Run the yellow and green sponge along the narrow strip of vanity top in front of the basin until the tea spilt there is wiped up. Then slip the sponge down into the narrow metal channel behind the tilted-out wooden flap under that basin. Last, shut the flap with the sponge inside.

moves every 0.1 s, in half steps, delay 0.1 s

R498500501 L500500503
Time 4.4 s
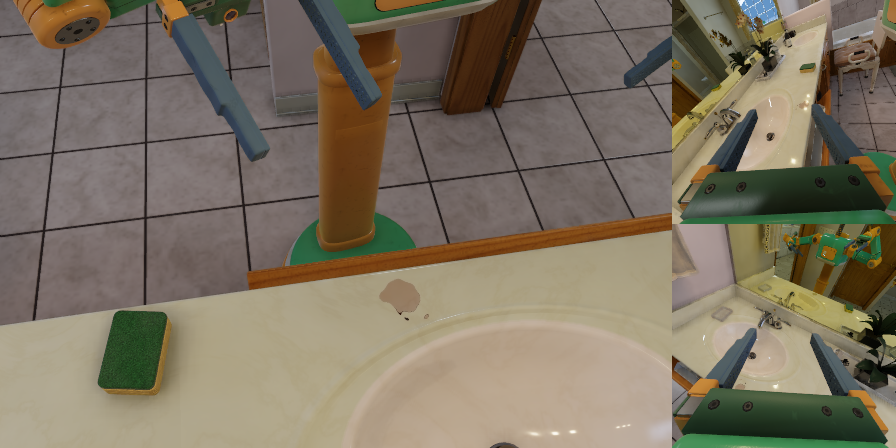C559 R497575311551540424419492442080e436590364 L588613356420529448455527585080e618606434

R500504503 L500504503
R500518503e500518500 L498518501e500518500
R497534502e500536500 L497534502e500536500
R497546502e498546504 L498546501e500544500
R498552501e496546508 L498550501e500544500
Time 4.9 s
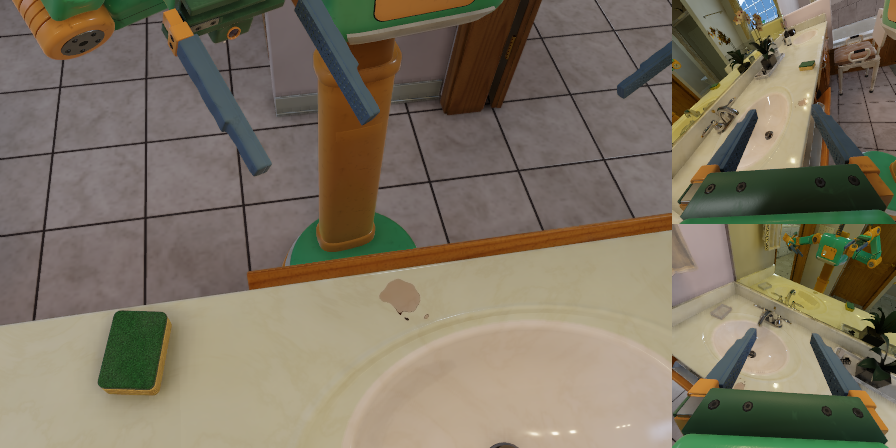C559 R497583311551540424419492442080e435597364 L588621355420529448455527585080e618612434

R498550501e496546505 L500548503e500546500
R498546504e498546501 L500546503e500546500
R498544504e502546499 L498544501e500544500
R498536501e504542495 L498534501e502540499
R498520501e507528490 L500520503e502528499
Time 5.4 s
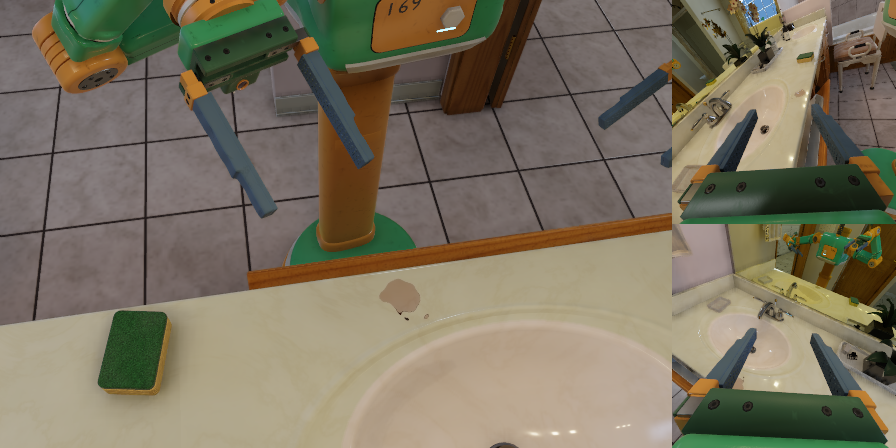C559 R497594311551540424419492442080e435609365 L588633355420529448455527585080e618624434

hold
hold
hold
L497500502
hold
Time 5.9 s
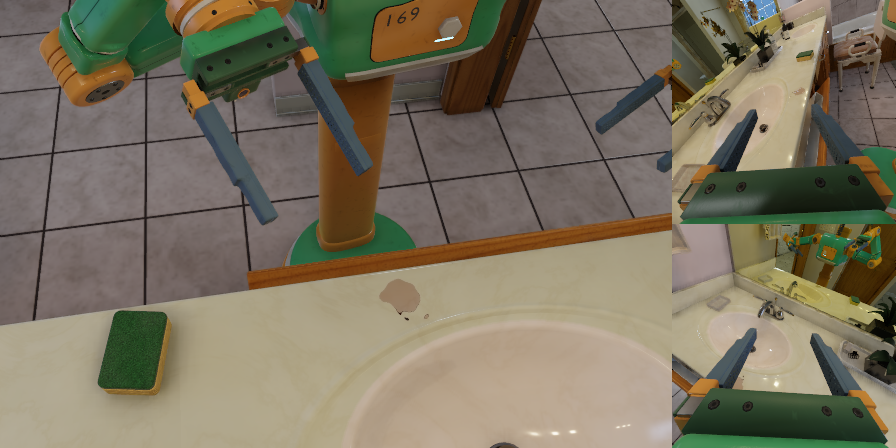C559 R497595311551540424419492442080e436610364 L588633356420529448455527585080e618625434

R487512500502504499500
R468528494504508499500
R449544488507514502500
R431560484510520503500
R421570482513524500500
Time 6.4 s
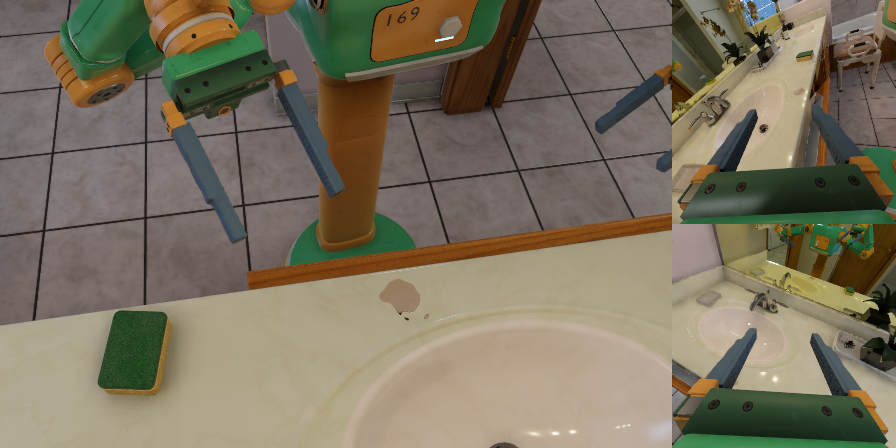C559 R487603309543544421414494450080e435619367 L588633356420529448455527585080e618625434

R418574481513526500500
R420576487514526502500
R422578493514528502500e509554536
R427580500514528502500e507548542
R432582506515526504500
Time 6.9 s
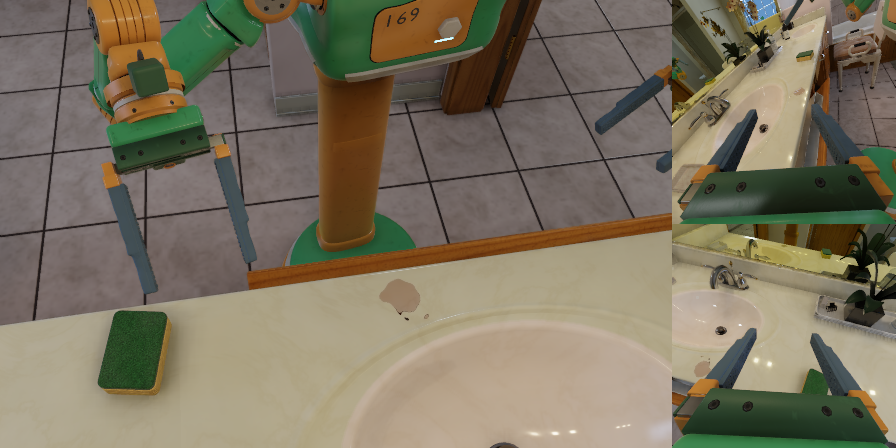C559 R464627306523555419404500473080e440637375 L588633356420529448455527585080e618626434

R436586511515526504500
R438588517514526502500
R442590523514528502500
R445590526514528502500
R451584524514524502500
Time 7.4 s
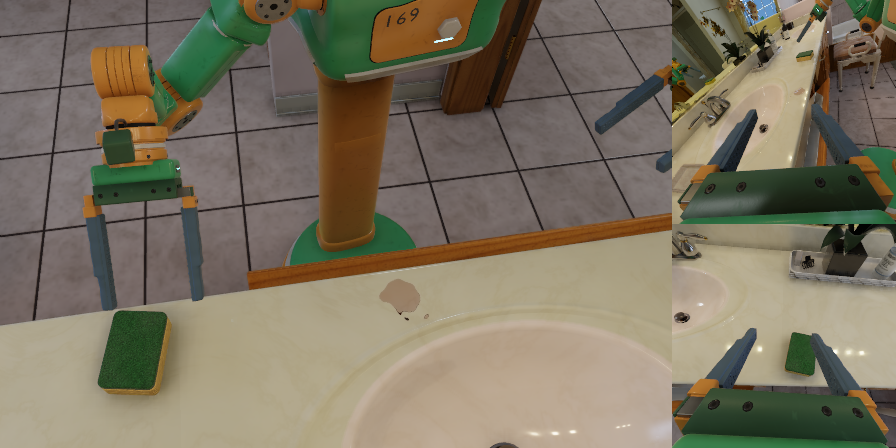C559 R448651311503565424400501496080e447650389 L588633356420529448455527585080e618626434

R460570520511520502500
R474548515508514501500
R489522508
hold
hold
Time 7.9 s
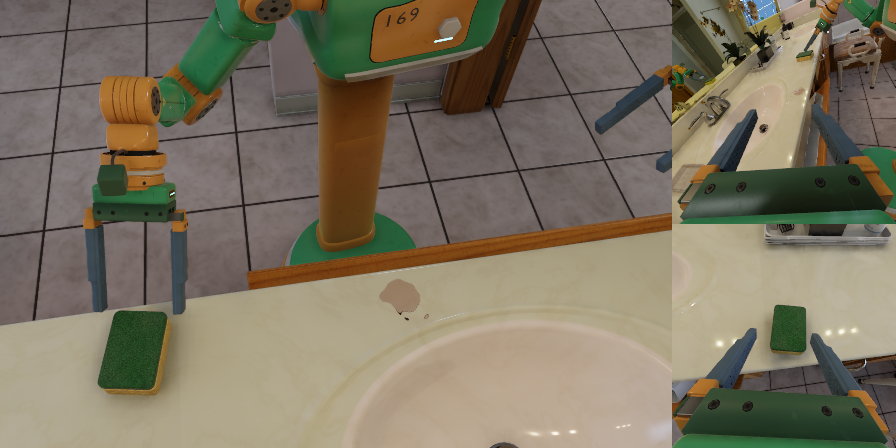C559 R444659314497568427400500504080e450652395 L588633356420529448455527585080e618626434

hold
R493512498
R487526492
R486534491
R488536491
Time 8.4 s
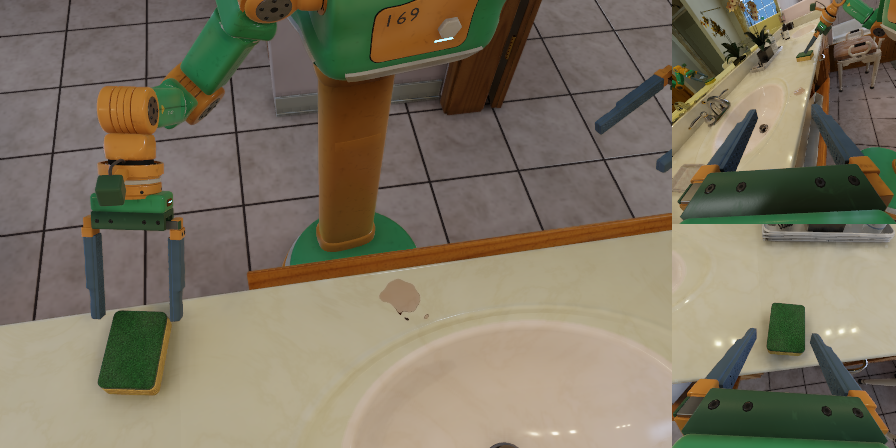C559 R442664312497568427400500504080e451653396 L588633356420529448455527585080e618626434

R492532493
R497528492
R498522494
R499516496
R500510500
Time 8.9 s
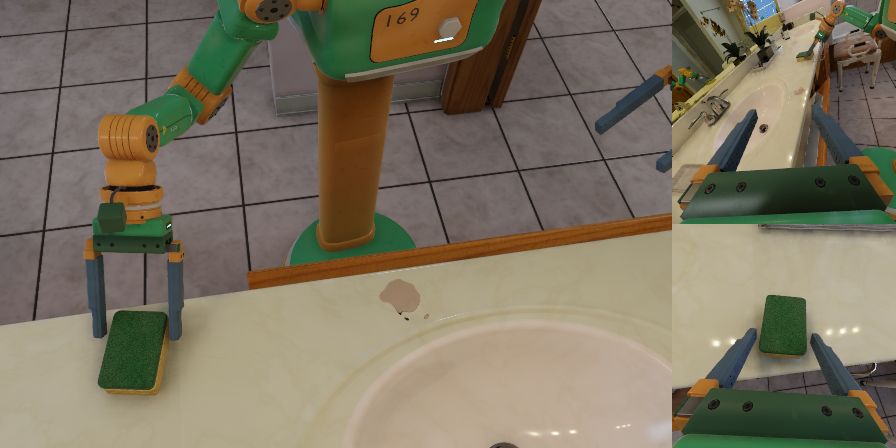C559 R441671310497569427400500504080e453655397 L588633356420529448455527585080e618626434

hold
hold
R498500501499500498476
hold
hold
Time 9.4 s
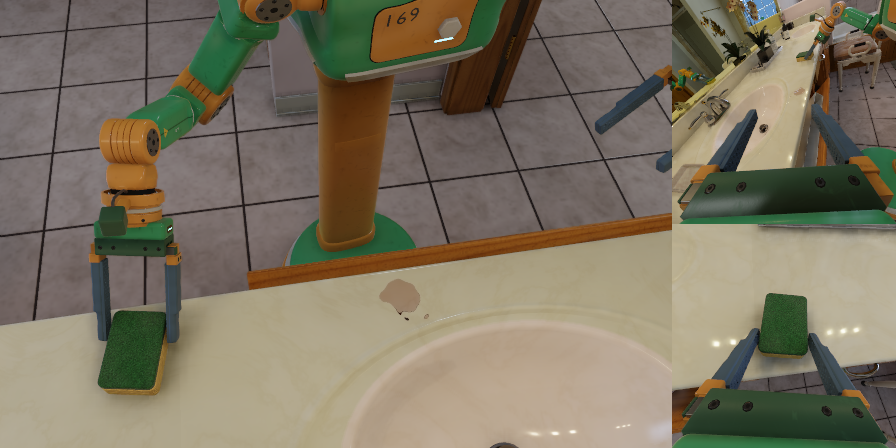C559 R441671310497568427400500504057e454655397 L588633356420529448455527585080e618626434

R500500503500500500497
hold
R498500501
hold
hold
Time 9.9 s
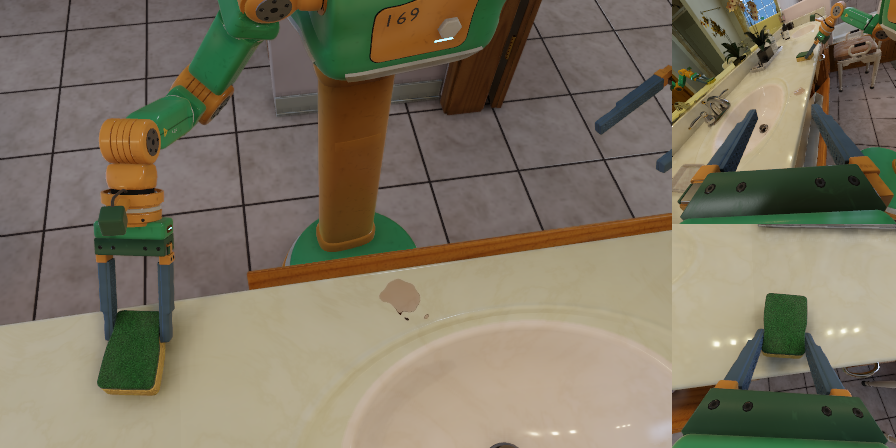C559 R441671310497568427400500504055e454655397 L588633356420529448455527585080e618626434

hold
hold
hold
hold
R498500504
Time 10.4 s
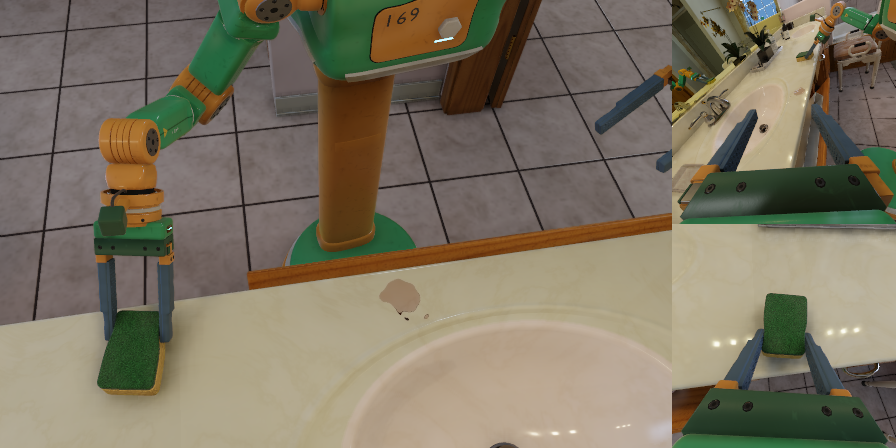C559 R441671310497568427400500504055e454655397 L588633356420529448455527585080e618626434

hold
R498500501
hold
R504490502500498500500
R511474504501490502500
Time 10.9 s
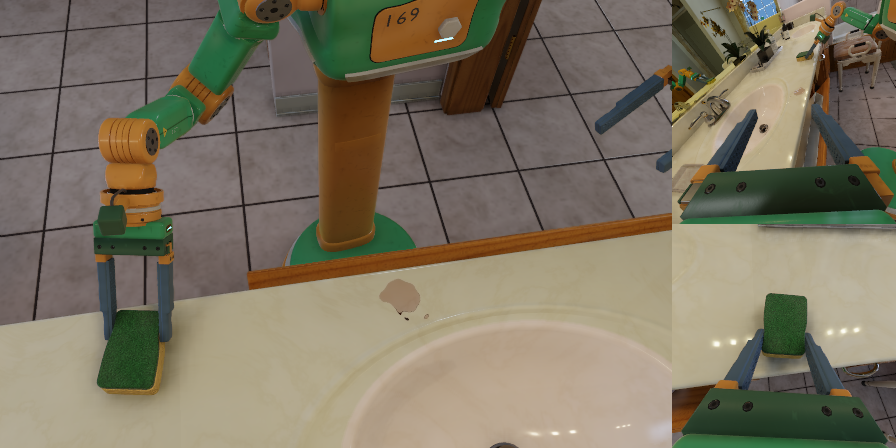C559 R441671310498568427400500504055e453655397 L588633356420529448455527585080e618626434

R519464506500482500500
R532464509500474500500
R544472512498468501500e487492492
R554486512500464500500e495496496
R560496513499464498500
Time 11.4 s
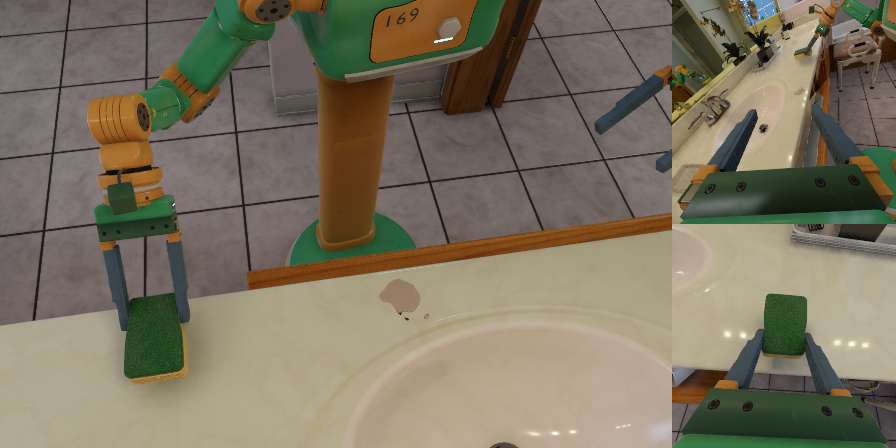C559 R451663312515569429402499479055e449652395 L588633356420529448455527585080e618626434

R561500514499462498500
R561502514500462500500
R559502516500462500500
R560500517500462497500
R560500517500462497500
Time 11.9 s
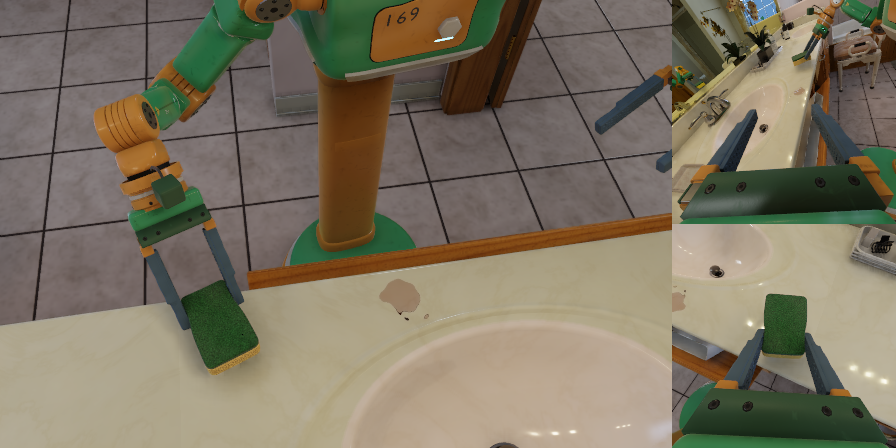C559 R468663315539568438415500447055e448651394 L588633356420529448455527585080e618626434

R560502517500462500500
R559502518500462500500
R559500518500462500500
R558500517499464498500
R553504518499464498500
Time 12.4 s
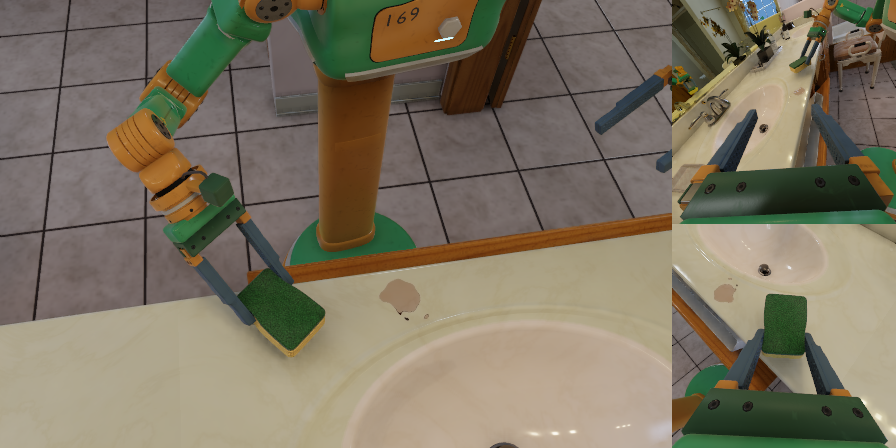C559 R484664319557568455438499421055e446649389 L588633356420529448455527585080e618626434

R550510517502466499500
R541518514502472499500e509504478
R530528510499478498500
R522532509499482498500
R513530508500486500500
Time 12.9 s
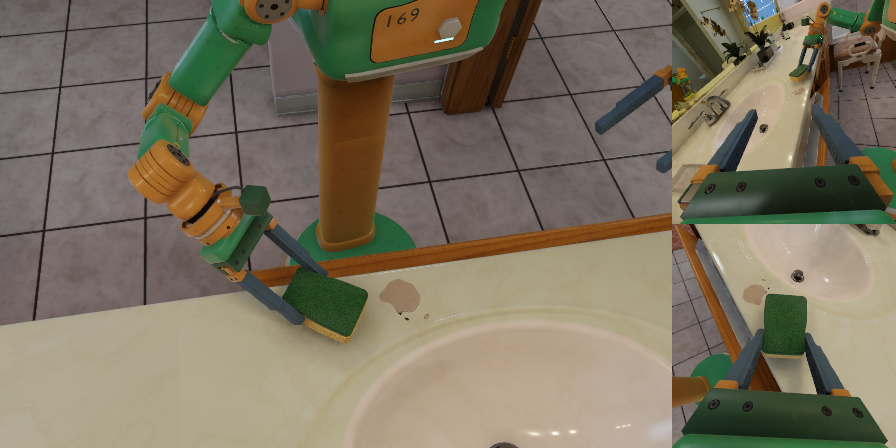C559 R495669321567568470460500408055e448650385 L588633356420529448455527585080e618626434

R506522505500492500500
hold
R500504503
hold
hold
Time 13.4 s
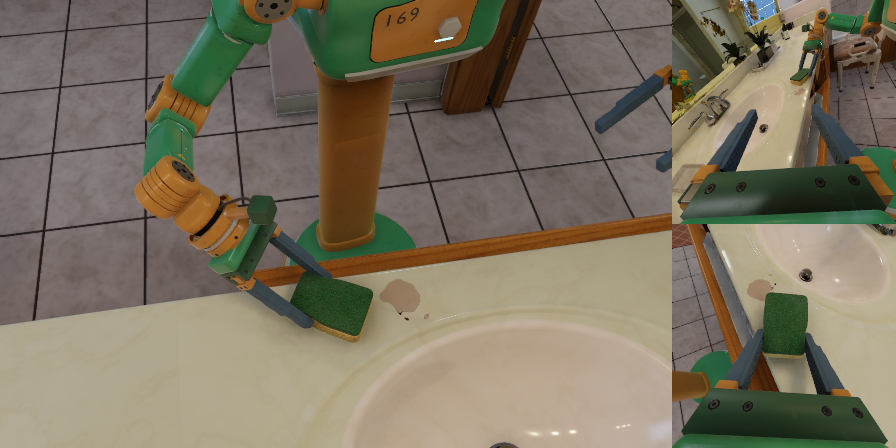C559 R496672322568568473463500407055e448650385 L588633356420529448455527585080e618626434

R516502508
R532502516
R548502521
R558502521
R563502518
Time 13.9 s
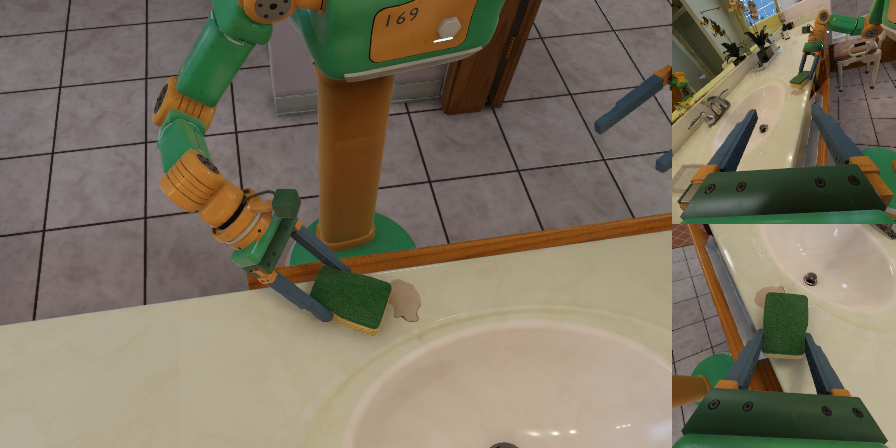C559 R505672325568568473463500407055e451652386 L588633356420529448455527585080e618626434

R565502514
R564500512e534518489
R564500512
R564500512
R562500513
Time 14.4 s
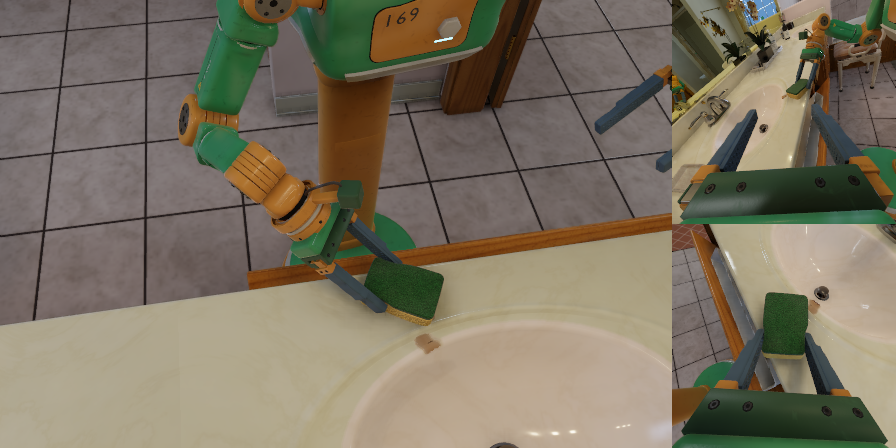C559 R524673328568569473463500407055e459656382 L588633356420529448455527585080e618626434

R562500513
R563500510
R560498507
R554498502499500498500
R539500486
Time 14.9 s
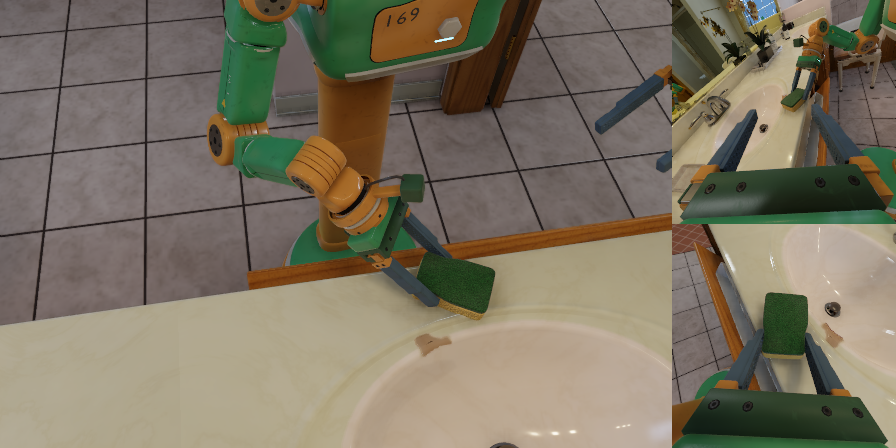C559 R540673329568568473463500407055e470658378 L588633356420529448455527585080e618626434

R523500468e530496477
R509500456
R498500454
R478500464
R459500476
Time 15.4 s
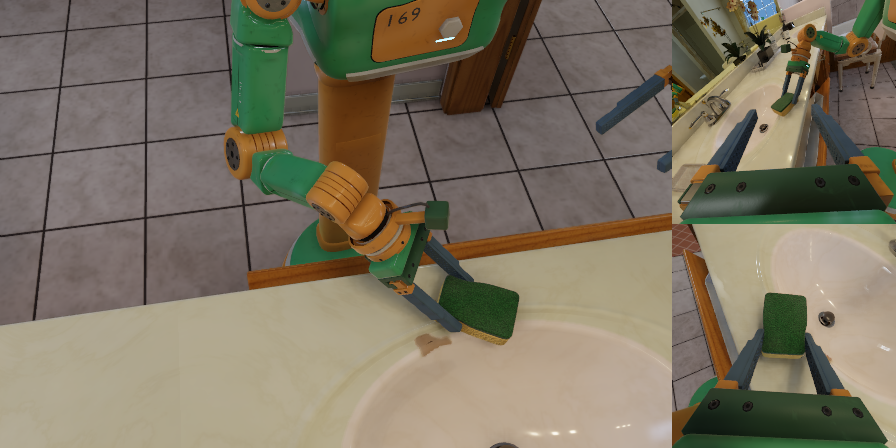C559 R540673318568568474463500407055e473656371 L588633355420529448455527585080e618626434

R445500484
R440500490
R438502491
R438502491e470494507
R438502491 L498500501
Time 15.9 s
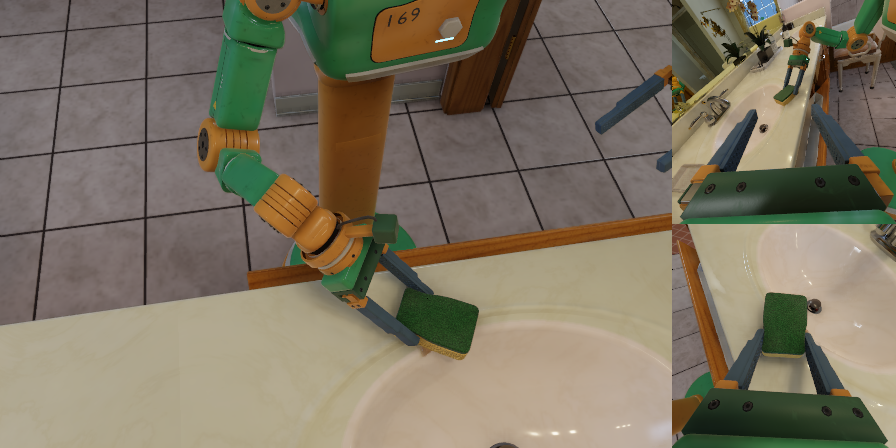C559 R525672316569568473463500407055e464654373 L588633356419529448455527585080e618626434

R440502490
R448502491
R458502494
R476502498
hold
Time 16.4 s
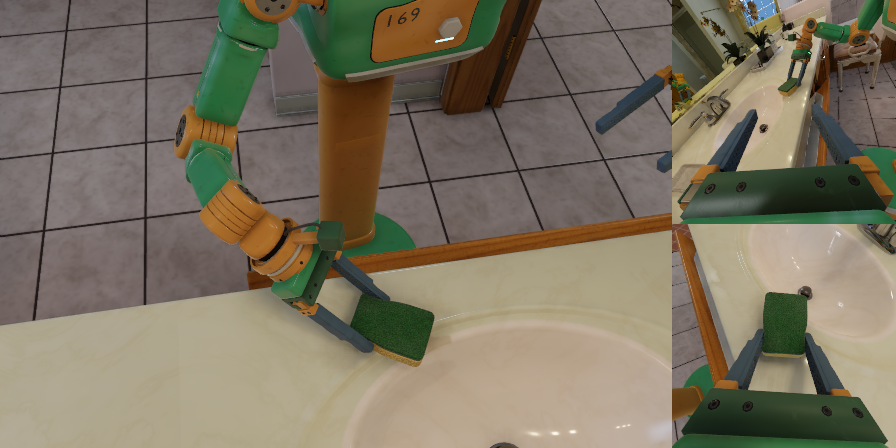C559 R513672314569568473463500407055e457652374 L588633356420529448455527585080e618626434

hold
R501494504505508506500
R503488508507516512500
R507482512509522516500
R508476514512526519500
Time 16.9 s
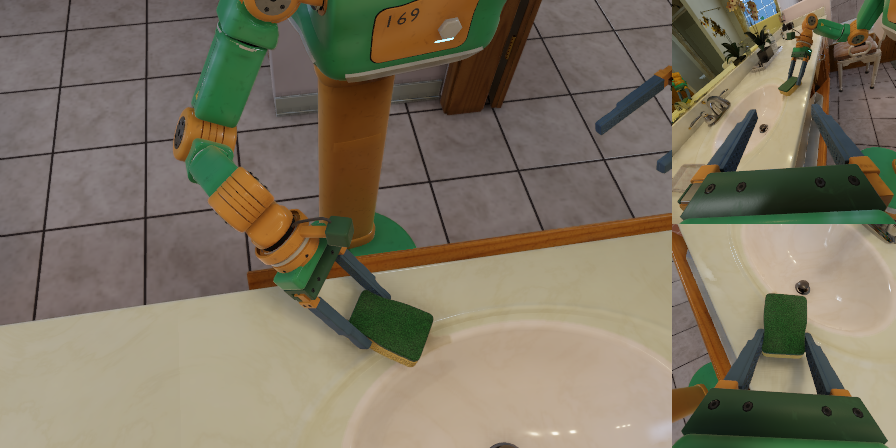C559 R514670315560574470454501411055e458652372 L588633355420529448455527585080e618626434

R509472516513528520500
R508472517513530518500e522480453
R506476521513530518500e514470449
R505478526513528518500e516464448
R505480536515528516500e523464450
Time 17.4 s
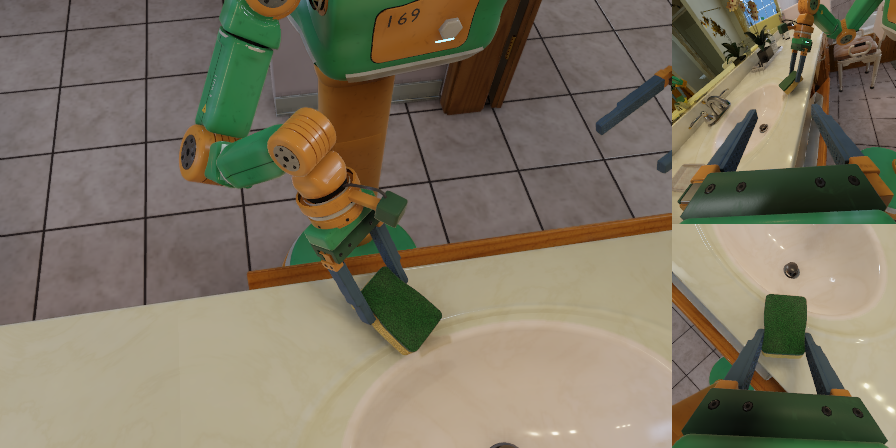C559 R517663321534588466429500430055e464646360 L588633356420529448455527585080e618626434

R506482548518530514500e514450449
R507488562518530511500e500432447
R504494575521530512500e500428450
R501498582523530510500e515428456
R502496583523530510500e530434463
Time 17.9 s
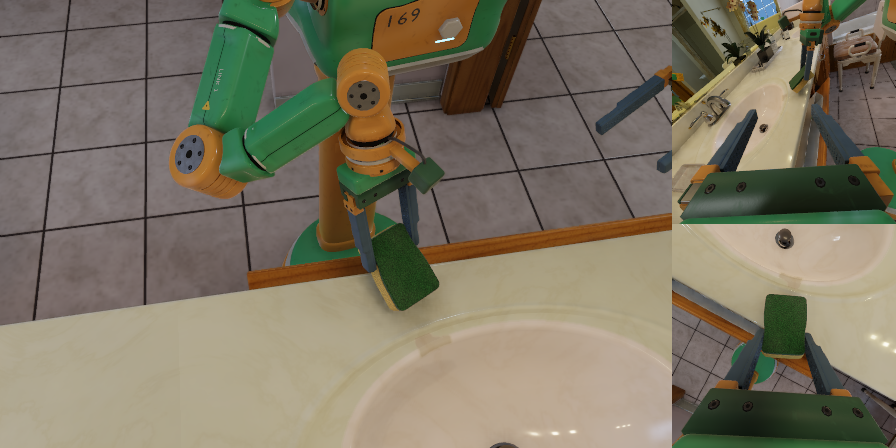C559 R520660337517595473413501450055e467629346 L588633356420529448455527585080e618626434

R504496585523530510500e543444470
R504498582523528510500e550458480
R506512571522526509500e542476489
R505530556520524507500e528492497
R505552536518520504500e506504501
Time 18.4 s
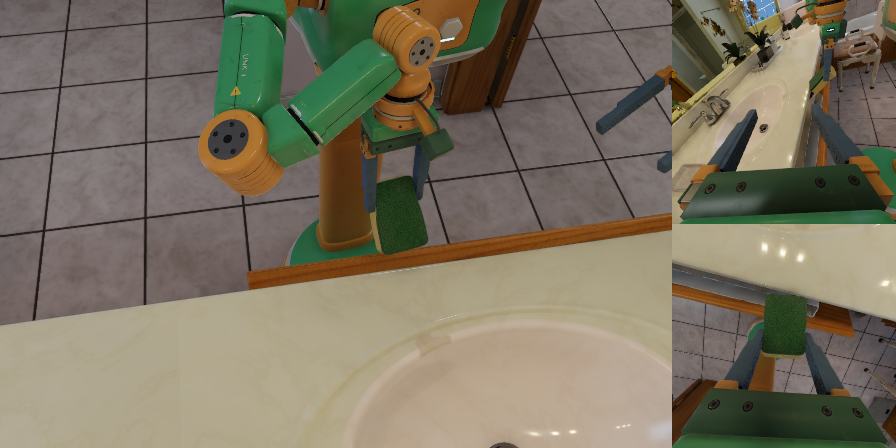C559 R522662356502599487403499475055e478619341 L588633356420529448455527585080e618626434

R507570520516516501500e492510503
R506566511513514500500e490512503
R505550506510510500500e494514505
R502528503
hold
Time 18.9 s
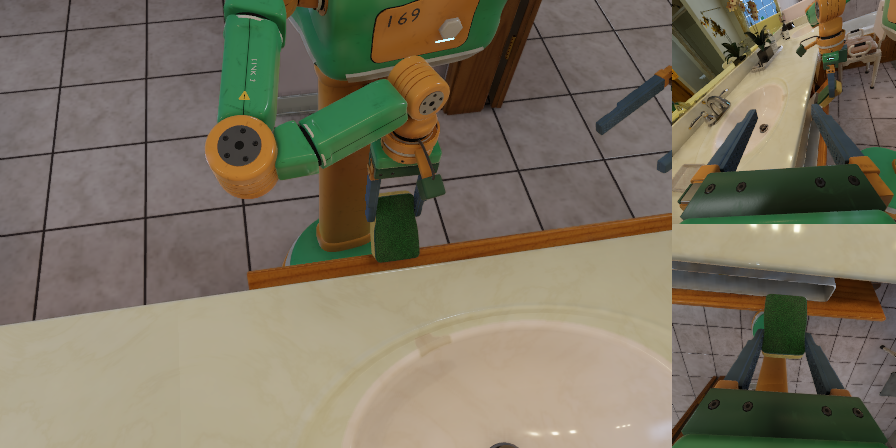C559 R524677358500600496401499485055e477623342 L588633356420529448455527585080e618626434

R498500504
hold
hold
R500510500
R502520499
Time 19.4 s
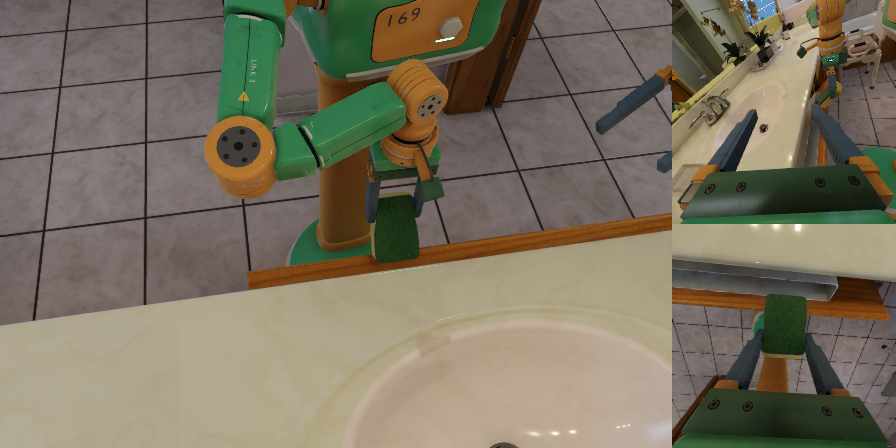C559 R524678358500600496401500485055e476623342 L588633356420529448455527585080e618626434

R502526496500502500500
R502528493
R502526489500500500500
R502524483
R503524480
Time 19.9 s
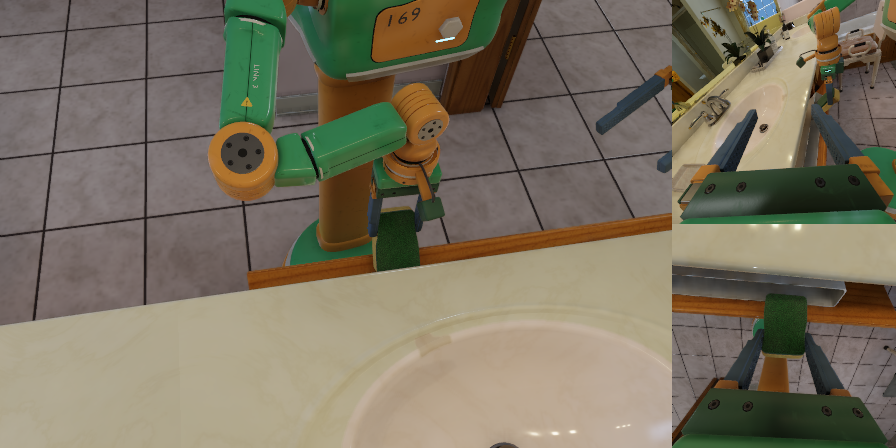C559 R525685355500600497401499486055e476626343 L588633356420529448455527585080e618626434

R502524479
R502526476497500500500
R503530470494500499500
R506532468493500498500
R504530469493500498500
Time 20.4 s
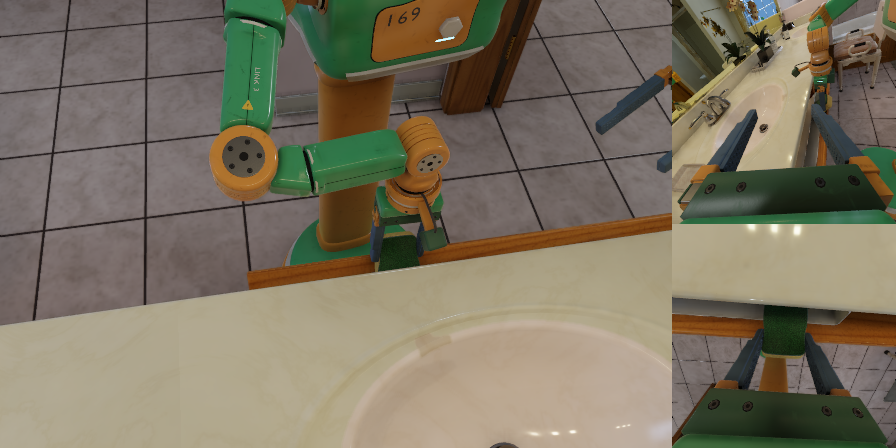C559 R526693347500600494401499486055e476628344 L588633355420529448455527585080e618626434

R502526473
R501520482496500498500
R500512490
hold
hold
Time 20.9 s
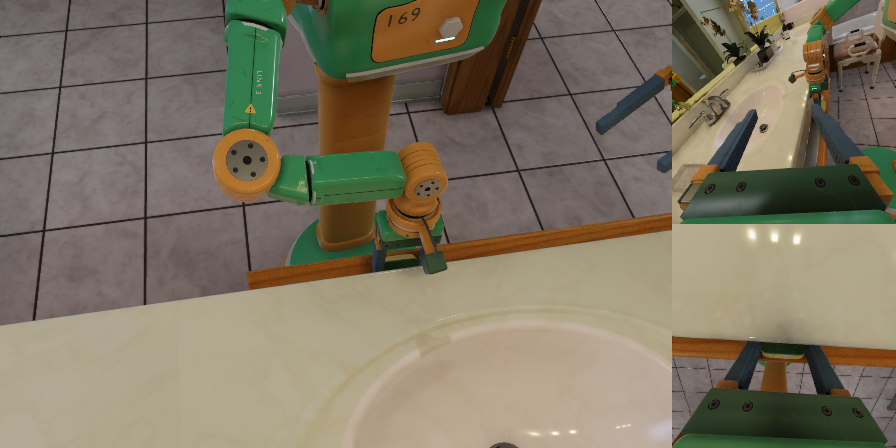C559 R527697343500600492401499486055e476630345 L588633356420529448455527585080e618626434

hold
R498500501500500500525
hold
hold
hold
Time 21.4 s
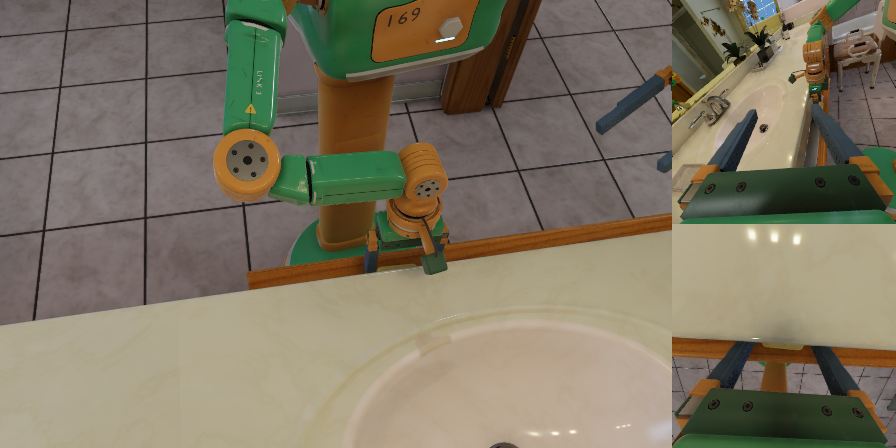C559 R527697343500600492401499486080e476630345 L588633356420529448455527585080e618626434

R506496505497500500500
R521490514493500498500
R540488520488498497500
R556490521485498496500
R568498514485500496500
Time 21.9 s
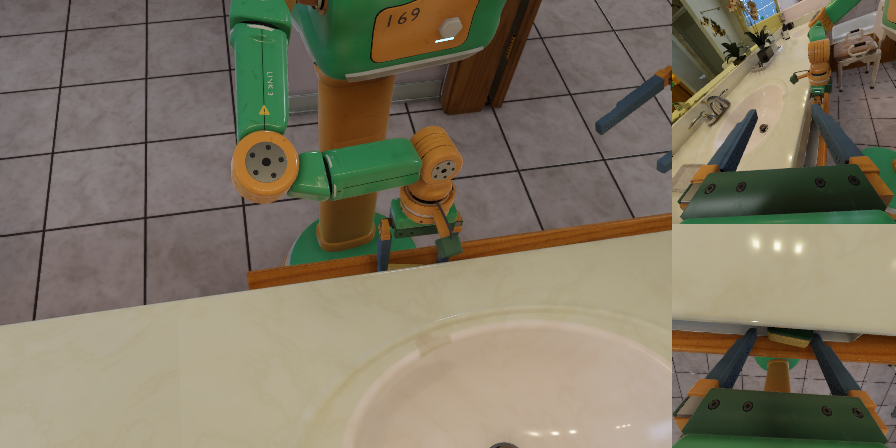C559 R535695346501599484401499485080e485631345 L588633356420529448455527585080e618626434

R575508506484500495500
R575510504484498495500
R572506506484498495500
R554488519486498495500
R528462541491498494500
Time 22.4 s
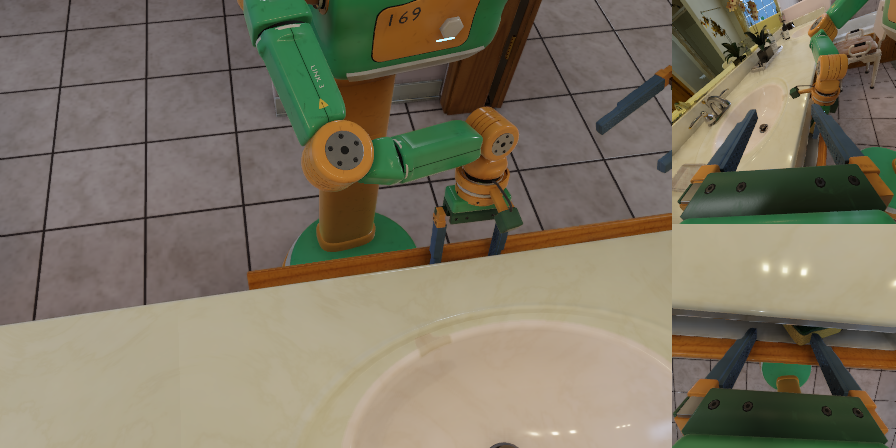C559 R555694350504595469401499485080e504632352 L588633355420529448455527585080e618626434

R508460561494500495500
R495486574495500496500e529502518
R490518570496500498500e530504523
R489542558496500501500e521512524
R492550533497500500500
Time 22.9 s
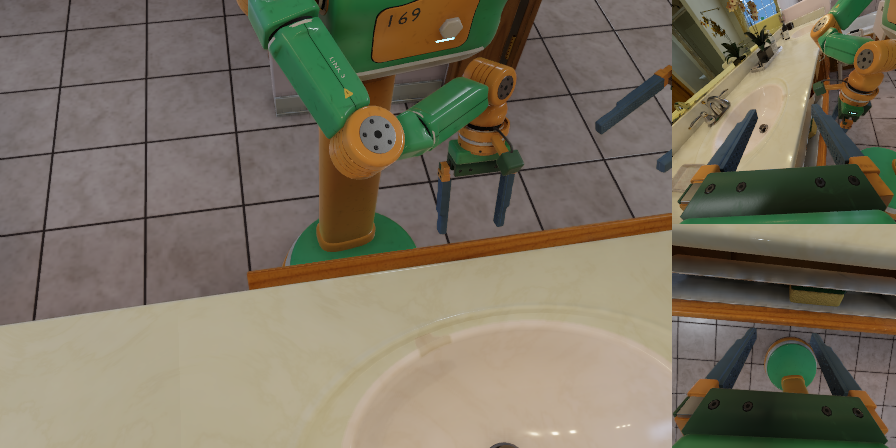C559 R555695366506593464401500485080e511633357 L588633356419529448455527585080e618626434

R497546502
R499532488500500500500
R497516492
hold
hold
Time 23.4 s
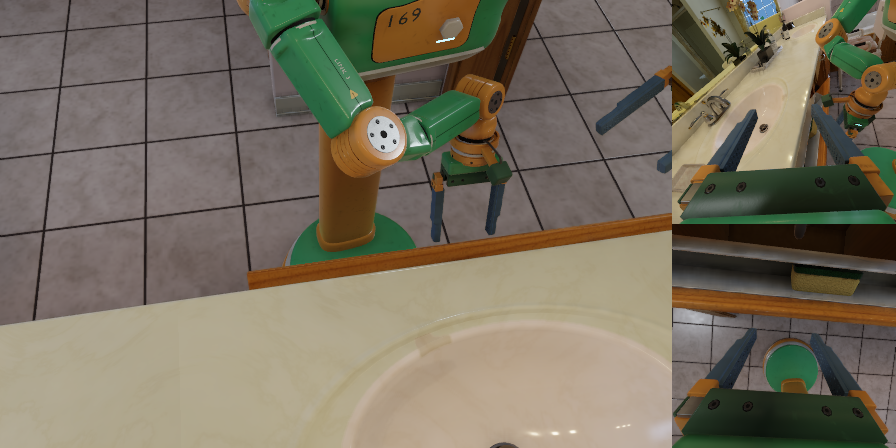C559 R555702365505593463401500485080e511636359 L588633356420529448455527585080e618626434

R498498501
hold
hold
hold
hold
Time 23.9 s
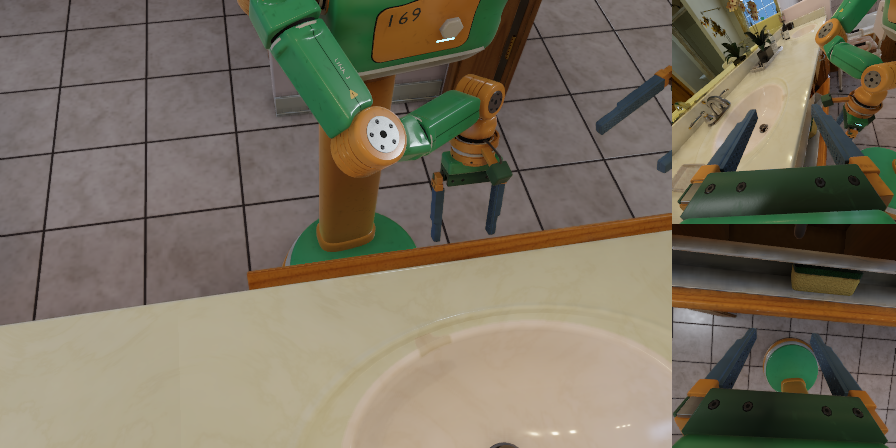C559 R555702365505593463401500485080e511636358 L588633356420529448455527585080e618626434

R499494488497500500500
R502490476493500498500
R504484465489500498500
R505480456486500498500
R508476447482500496500
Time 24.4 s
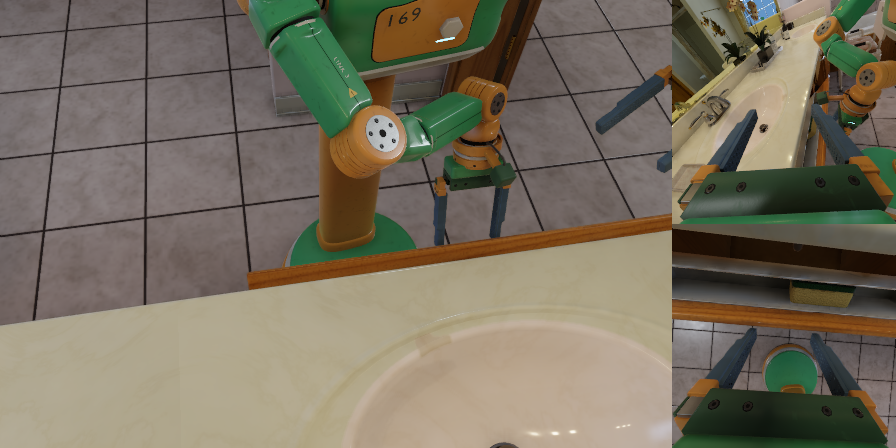C559 R556698359506590457401500485080e510633357 L588633356420529448455527585080e618626434

R508474441479498496500
R508476441479498496500
R508480444480500497500
R506488455485500496500
R505492466489500498500
